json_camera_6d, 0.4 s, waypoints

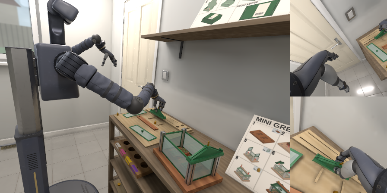R 101 109 1151, -5 96 29, 82 -12 55, 11, tips 15 33 124, 24 59 125, 6 60 125, -9 41 57, -21 41 52. L -304 -267 1244, -8 96 26, -79 10 -60, 96, tips 15 12 123, 21 -106 124, 4 -106 125, -13 -107 122, -28 -104 102. Base. Camera 484, 8 -96 -26
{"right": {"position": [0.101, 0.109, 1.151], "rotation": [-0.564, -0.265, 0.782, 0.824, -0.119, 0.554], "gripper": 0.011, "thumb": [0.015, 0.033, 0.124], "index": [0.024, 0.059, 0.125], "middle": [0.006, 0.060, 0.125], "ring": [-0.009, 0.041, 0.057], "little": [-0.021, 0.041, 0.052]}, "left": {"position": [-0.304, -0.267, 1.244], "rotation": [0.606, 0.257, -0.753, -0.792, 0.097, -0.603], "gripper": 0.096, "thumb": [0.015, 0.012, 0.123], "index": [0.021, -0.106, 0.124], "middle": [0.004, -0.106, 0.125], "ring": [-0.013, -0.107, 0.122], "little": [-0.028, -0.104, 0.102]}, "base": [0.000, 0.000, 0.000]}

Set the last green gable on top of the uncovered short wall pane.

{"right": {"position": [0.114, 0.071, 1.065], "rotation": [-0.751, -0.236, 0.616, 0.657, -0.178, 0.733], "gripper": 0.000, "thumb": [0.017, 0.050, 0.118], "index": [0.022, 0.050, 0.122], "middle": [0.006, 0.052, 0.122], "ring": [-0.010, 0.041, 0.057], "little": [-0.021, 0.041, 0.052]}, "left": {"position": [-0.304, -0.267, 1.243], "rotation": [0.606, 0.258, -0.753, -0.792, 0.098, -0.603], "gripper": 0.096, "thumb": [0.015, 0.012, 0.123], "index": [0.021, -0.106, 0.124], "middle": [0.004, -0.106, 0.125], "ring": [-0.013, -0.107, 0.122], "little": [-0.028, -0.104, 0.102]}, "base": [0.000, 0.000, -0.001]}
